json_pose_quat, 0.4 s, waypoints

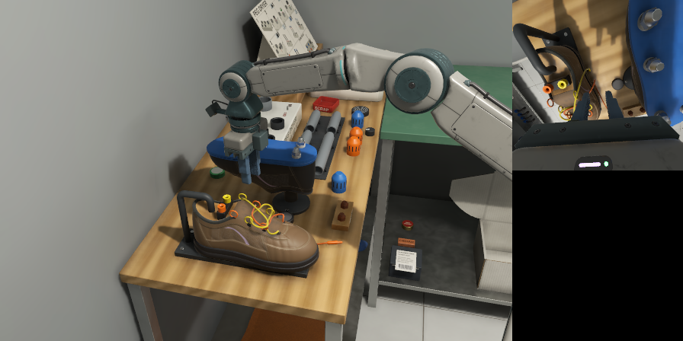R 736 8 174, -3 0 -100, 5 -100 0, 29. Camera 184 746 786, 49 -68 -55, -83 -55 -6
{"arm": {"position": [0.736, 0.008, 0.174], "rotation": [0.000, -1.000, -0.027, 0.015], "gripper": 0.029}}

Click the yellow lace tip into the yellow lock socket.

{"arm": {"position": [0.745, 0.013, 0.170], "rotation": [0.005, -0.979, 0.201, 0.031]}}
